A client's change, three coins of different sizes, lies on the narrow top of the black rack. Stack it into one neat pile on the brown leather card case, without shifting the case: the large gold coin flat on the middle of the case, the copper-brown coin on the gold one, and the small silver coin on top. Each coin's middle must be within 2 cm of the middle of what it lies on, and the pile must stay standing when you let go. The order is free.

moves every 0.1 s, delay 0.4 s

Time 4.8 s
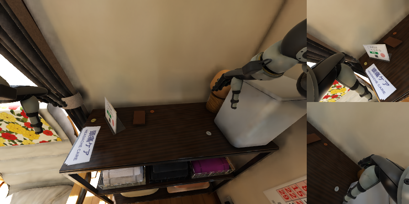C538 R558549322500600500490500599080t513490603i518589604m503590605r489590602l476588586e621546268 L428551302500600500510500401081t513510603i518411604m503410605r489410602l476412586e375554246

hold
Lm500501500
Li498500500m500516499r500509501l500502501
Li496500500m500537488r500536496l502520506
Li496500500m501546468r502553473l505545497
Li497500500m502534463r502543457l506551473
Lr502519463l503531461
Ll501509472
Lm500501495l500500487
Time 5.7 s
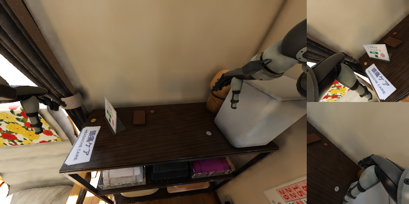C538 R558549322500600500490500599080t513490603i518589604m503590605r489590602l476588586e621546268 L428551302500600500510500401073t513510603i515411604m503439598r489436601l478426591e375554246

Lm500500496r500499496l501500495
L499502503t500497501i500503501
R500500500 L498504508500501500500t500493501i500507501e498498497
L497508515500502500500t500491499i500509498e497495495
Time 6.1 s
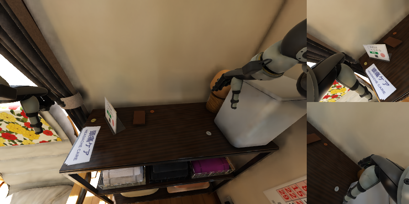C538 R558549322500600500490500599080t513490603i518589604m503590605r489590602l476588586e621546268 L428551302500600500510500401061t513511603i513411604m505464566r491467559l482467554e375554246

L494512521500503500500t500490494i500510493e498498496
L493517527500503500500t500489489i500509489e502506500
L492523532500503500500t500490488i500509489
L492527534501503500500t500490492i500509493
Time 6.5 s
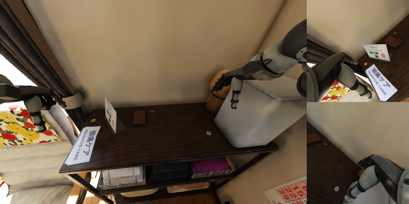C538 R558549322500600500490500600080t513490603i518589604m503590605r489590602l476588586e621546268 L427552304500600500509500400053t513506604i513417605m505463563r491466556l482468550e374554246

L491531535501503500500t501490496i501509497
L491534535500503500500t500498500i500503499r500500499
L492536533500503500500t500490497i501510497m500500498r500500498l500500498e511522508
L493537531501503500500t500499499i500502500m501500500r500500499l500499500
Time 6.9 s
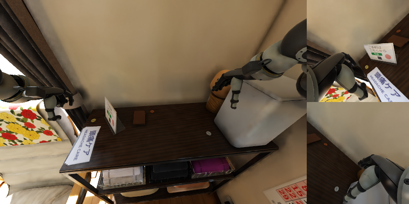C538 R558549322500600500490500600080t513490603i518589604m503590605r489590602l476588586e621546268 L424561317500600499505499400032t513492593i513431593m505463563r491466556l482468550e375556246

L493538529501502500500t500498499i500501501m500500501r500500501
L493537526501502500500t500498500i500504500m500500499r501500500l500499500
L495537521500503500500t501490498i502511496m500500497r500500498l500500498
L496533516500503501500t501501500i500498500m500500501r499500500l500501500
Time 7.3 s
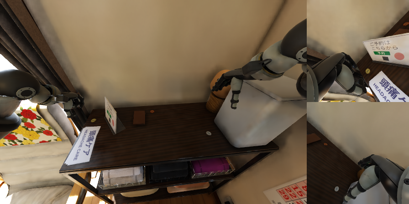C538 R558549322500600500490500599080t513490603i518589604m503590605r489590602l476588586e621546268 L421575331500600499500499400018t513482590i514440590m505463562r492466555l482467549e379564249

L497527512501503501500t500504501i499494502m500500502r500500501
L499520507501503500500l500500501
L499513503
L499508501
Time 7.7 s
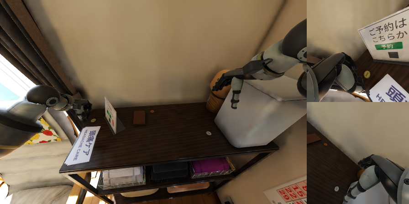C538 R558549322500600500490500599080t513490603i518589604m503590605r489590602l476588586e621546268 L418591341500600499496499400010t514477589i515447589m505463560r492466554l482467549e383571251

hold
hold
hold
L501505500
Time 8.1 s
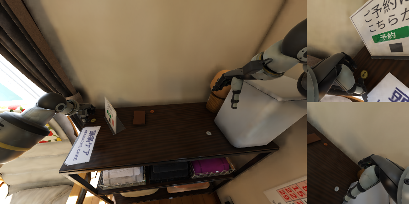C538 R558549322500600500490500600080t513490603i518589604m503590605r489590602l476588586e621546268 L417599344500600500493500400019t514483591i514439592m505463563r492466555l482467550e385574251

L502511500
L502513500
L501511500
L500508500
L500506500
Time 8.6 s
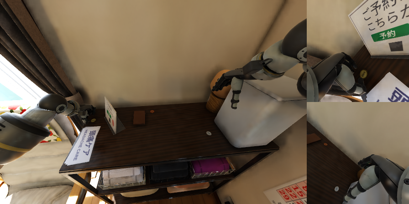C538 R558549322500600500490500600080t513490603i518589604m503590605r489590602l476588586e621546268 L417600344500600500493500400019t514483591i514439592m505463563r492466555l482467550e385575250

hold
hold
Lt500498500i500501501
Lt501495500i501504501
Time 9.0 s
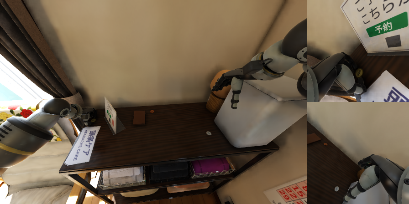C538 R558549322500600500490500599080t513490603i518589604m503590605r489590602l476588586e621546268 L418604344500600501493501400019t514483591i514439591m505463563r492466555l482467550e386576250

hold
Li500504501
Li500504501
Lt500498501i500504501
